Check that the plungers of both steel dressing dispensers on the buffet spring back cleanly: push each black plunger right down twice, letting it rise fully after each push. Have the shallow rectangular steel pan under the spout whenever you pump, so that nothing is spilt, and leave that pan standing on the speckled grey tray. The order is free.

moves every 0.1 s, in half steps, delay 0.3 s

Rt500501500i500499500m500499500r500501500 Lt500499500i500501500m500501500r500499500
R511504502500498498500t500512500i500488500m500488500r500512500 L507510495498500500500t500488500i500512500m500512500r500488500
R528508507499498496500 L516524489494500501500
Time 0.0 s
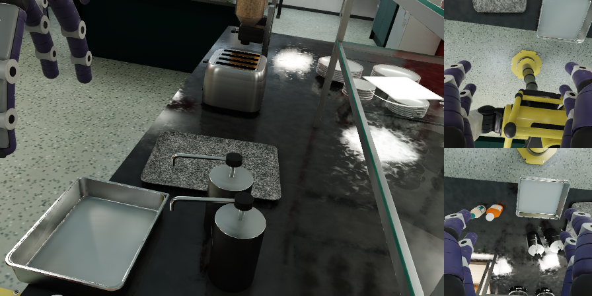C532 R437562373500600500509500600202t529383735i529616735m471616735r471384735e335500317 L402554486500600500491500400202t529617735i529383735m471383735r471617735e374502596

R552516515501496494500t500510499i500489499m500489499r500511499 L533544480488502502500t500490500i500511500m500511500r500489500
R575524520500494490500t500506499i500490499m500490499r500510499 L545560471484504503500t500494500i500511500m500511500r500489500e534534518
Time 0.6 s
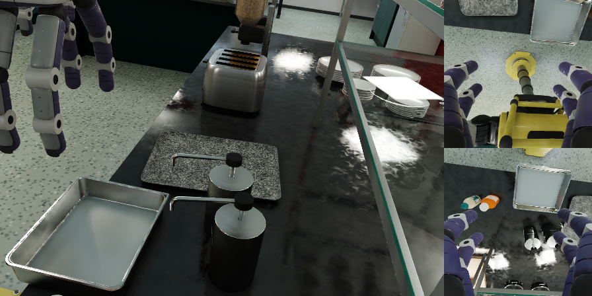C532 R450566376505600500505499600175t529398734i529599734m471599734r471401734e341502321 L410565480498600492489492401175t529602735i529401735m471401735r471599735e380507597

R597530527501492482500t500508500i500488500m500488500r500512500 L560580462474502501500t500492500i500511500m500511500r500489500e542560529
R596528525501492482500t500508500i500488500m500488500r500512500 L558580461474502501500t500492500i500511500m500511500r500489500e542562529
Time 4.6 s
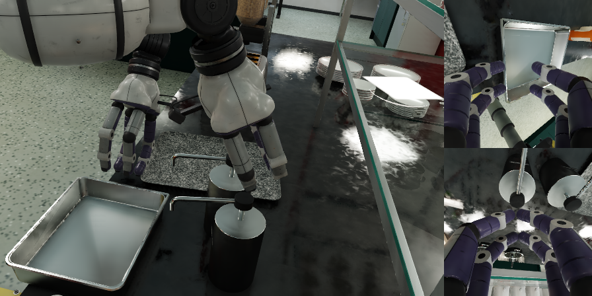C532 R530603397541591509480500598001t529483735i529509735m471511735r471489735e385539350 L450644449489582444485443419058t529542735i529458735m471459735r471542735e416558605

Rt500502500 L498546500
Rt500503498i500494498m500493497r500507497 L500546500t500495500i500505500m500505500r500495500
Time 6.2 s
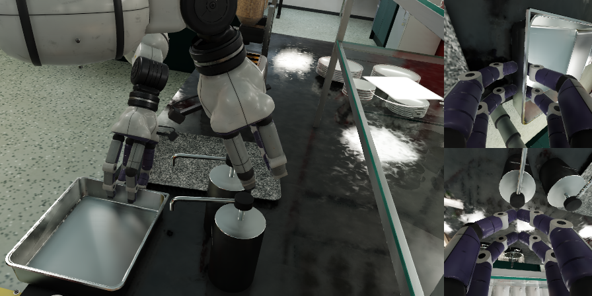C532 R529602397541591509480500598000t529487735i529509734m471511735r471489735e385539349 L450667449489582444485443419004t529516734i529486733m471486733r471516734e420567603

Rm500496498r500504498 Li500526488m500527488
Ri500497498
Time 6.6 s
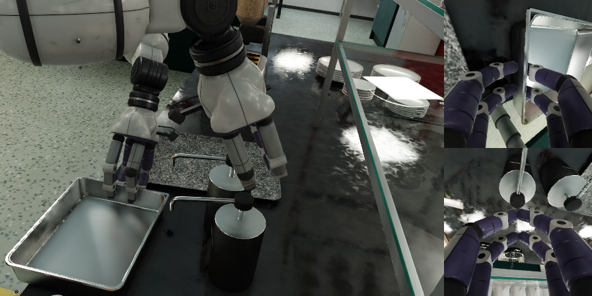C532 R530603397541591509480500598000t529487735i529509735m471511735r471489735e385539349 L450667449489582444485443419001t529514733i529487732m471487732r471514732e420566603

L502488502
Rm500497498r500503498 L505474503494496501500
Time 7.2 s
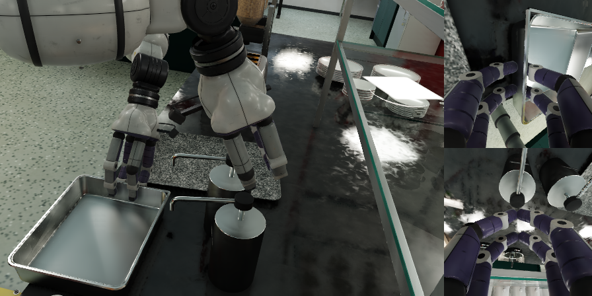C532 R530603397541591509480500598000t529487734i529509734m471511734r471489734e385539349 L451664449491583445486444418001t529514733i529487732m471487733r471514733e420565602

L541498515494478501500e489498516
Rt500501499 L537496511494480499500e490498512
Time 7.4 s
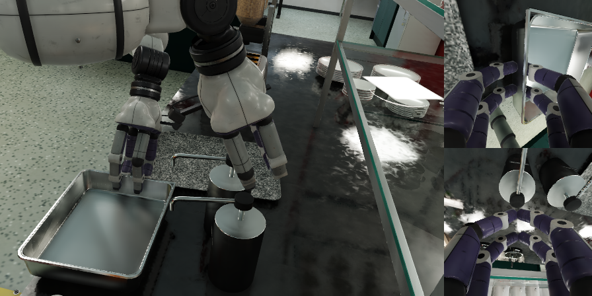C532 R529602397541591509480500598000t529487734i529509734m471511734r471489734e385539349 L455659451494582443491443418001t529513733i529487732m471487733r471513733e418562604

L526494507496484499500e492498510
Ri500497499 L516496507496490499500
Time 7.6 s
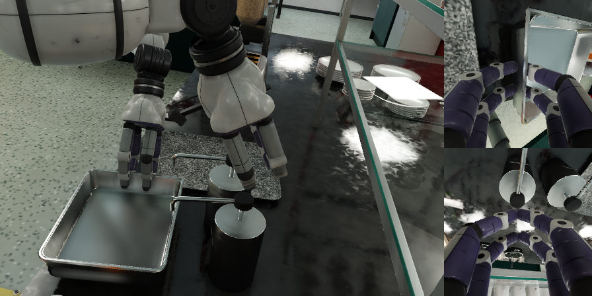C532 R530603397541591509480500598000t529487734i529509734m471511734r471489734e385539349 L460659452499582443499443418001t529513733i529487732m471487733r471513733e416560605

Rt500502499 L509496502494494499500
hold
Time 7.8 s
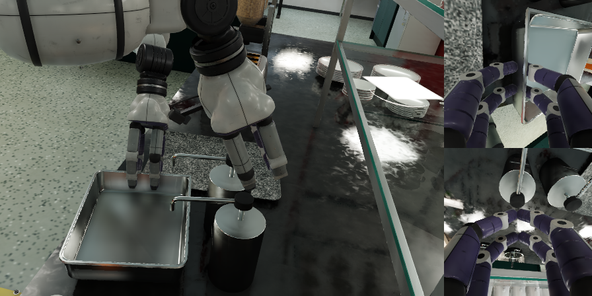C532 R530603397541591509480500598000t529487734i529509734m471511734r471489734e385539349 L464659453503582443505443418001t529513733i529487732m471487733r471513733e416558606

hold
Rm500497499r500503499 L500496500493502497500
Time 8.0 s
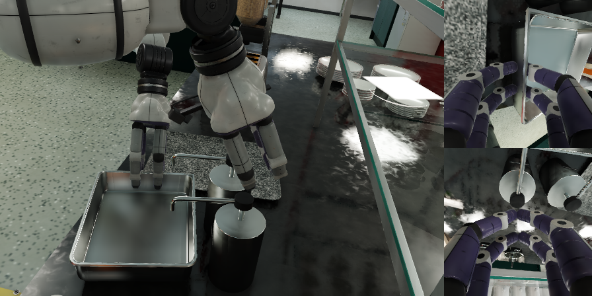C532 R530603397541591509480500598000t529487734i529509734m471511734r471489734e385539349 L465659454505582443508443418001t529513733i529487732m471487733r471513733e415557605

L500496502491502498500
R500508500
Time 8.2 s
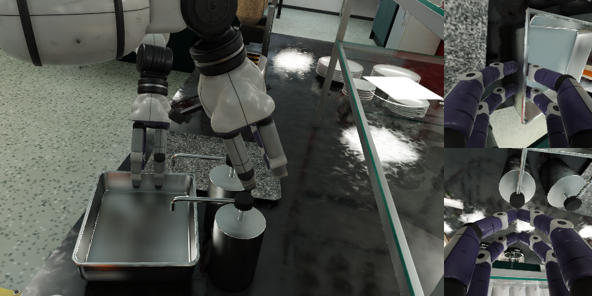C532 R530603397541591509480500598000t529487734i529509734m471511734r471489734e385539349 L465659454505582443509443418001t529513733i529487732m471487733r471513733e415557605

R498524500 L498498500492500500500
R498536498
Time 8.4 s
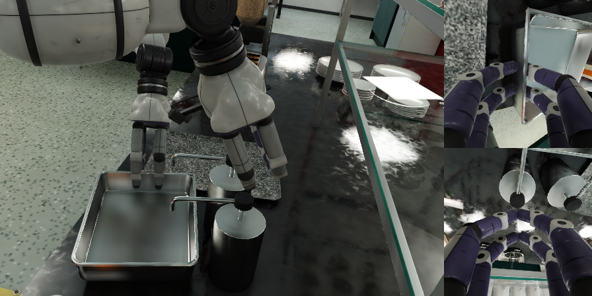C532 R530603397541591509480500598000t529487734i529509734m471511734r471489734e385539349 L466659454505582443507443418001t529513733i529487732m471487733r471513733e415557606

R500536498 L500496500492500500500
R500530500
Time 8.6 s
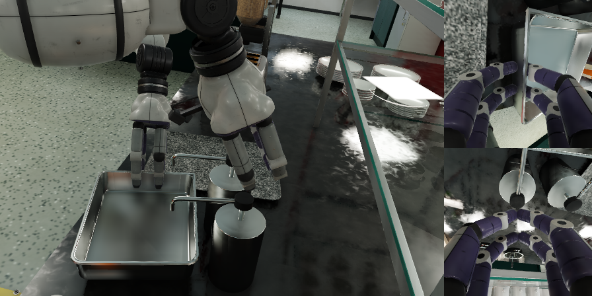C532 R530604397541591509480500598000t529487734i529509734m471511734r471489734e385539349 L465659454505582442507442419001t529513733i529487732m471487733r471513733e415558606

R498530500
R498528500t500505498i500493497m500493497r500507497
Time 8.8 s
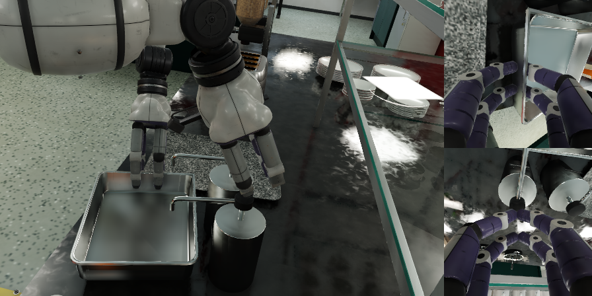C532 R529608397541591508480500598000t529487734i529509734m471511734r471489734e385540348 L465659454505581442507442419001t529513733i529487732m471487733r471513733e415558606

R500530500t500512495i500483492m500482492r500518492 L500498498
R500530500t500520491i500472486m500471486r500529486
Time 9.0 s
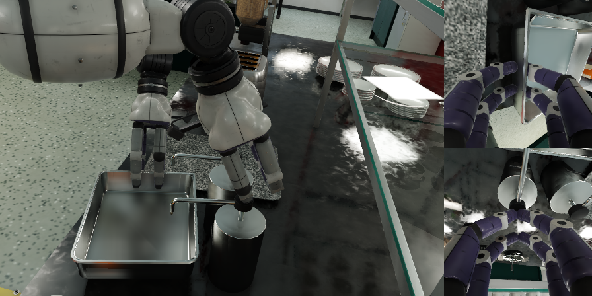C532 R529611397541591508480500598000t529487734i529509734m471511734r471489734e385541347 L465659454505581442507441419001t529513733i529487732m471487733r471513733e415559607

R500530500t500521491i500471485m500470485r500530485
R500526502m500470485r500530485
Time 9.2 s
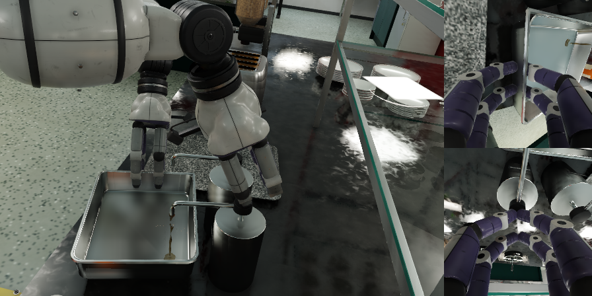C532 R529614397541591508480500598000t529487734i529509734m471511734r471489734e385541346 L465659454505581442507441419001t529513733i529487732m471487733r471513733e415559607

Rr500530485
Rm500470485
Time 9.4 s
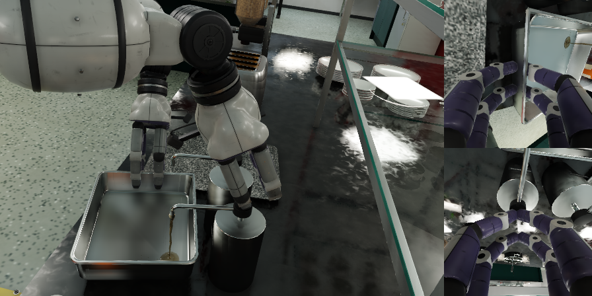C532 R529615396541591508480500598000t529488733i529508733m471510734r471490734e386542345 L465659454505581442507441419001t529513733i529487732m471487733r471513733e415559607

hold
Ri500471485m500469485r500531485
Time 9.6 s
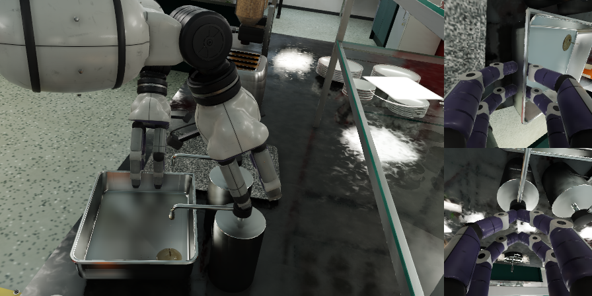C532 R529615396541591508480500598000t529489733i529508733m471510734r471490733e386542345 L465659454505581442507441419001t529513733i529487732m471487733r471513733e415559607

R498522502
R498508502
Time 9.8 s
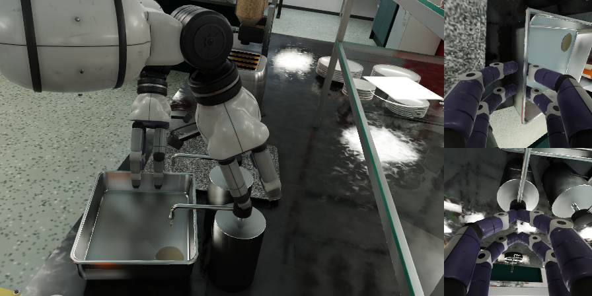C532 R529615396541591508480500598000t529489733i529508733m471510734r471491734e386542346 L465659454505581442507441419001t529513733i529487732m471487733r471513733e415559607

R500492502
R500472502
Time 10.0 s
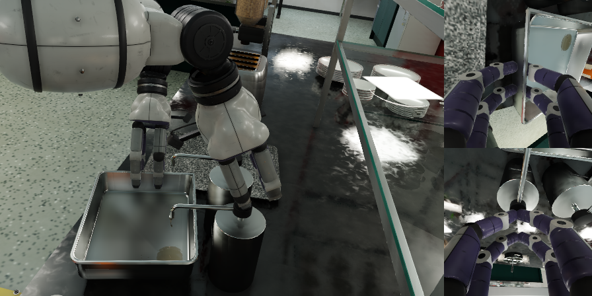C532 R529615396541591508480500598000t529489733i529508733m471509734r471491734e386542346 L465659454505581442507441419001t529513733i529487732m471487733r471513733e415559607

R500462502 Li500525489m500527487r500472486
R500466502
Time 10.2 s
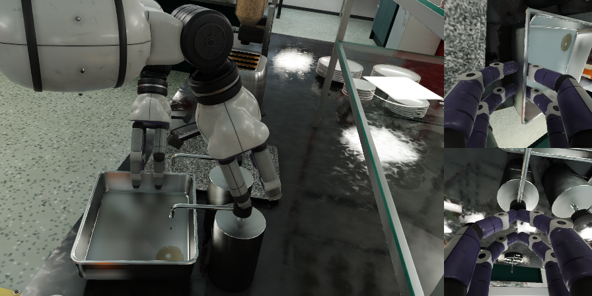C532 R529615396541591508480500598000t529489733i529508733m471510734r471491734e386542346 L465659454505581442507441419001t529513733i529487732m471487733r471513733e415559607

R500476502
R500492500
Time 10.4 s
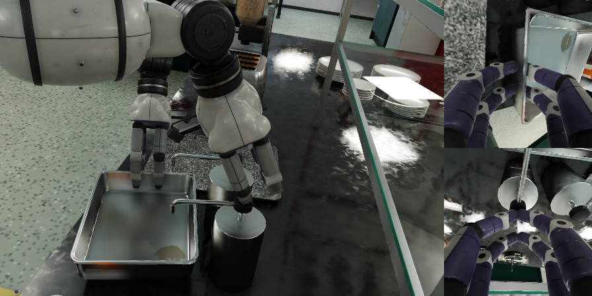C532 R529611397541591508480500598000t529489733i529508733m471510734r471491734e386542346 L465659454505581442507441419001t529513733i529487732m471487733r471513733e415559607

R500506500
R500518500
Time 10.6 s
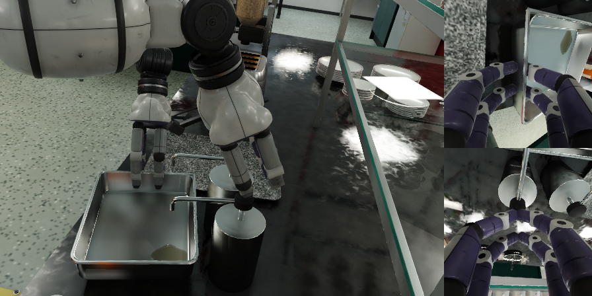C532 R529608397541591509480500598000t529489734i529508733m471510734r471491734e385541347 L465659454505581442507441419001t529513733i529487733m471487733r471513733e415559607

R500524500e497498494
R500526500
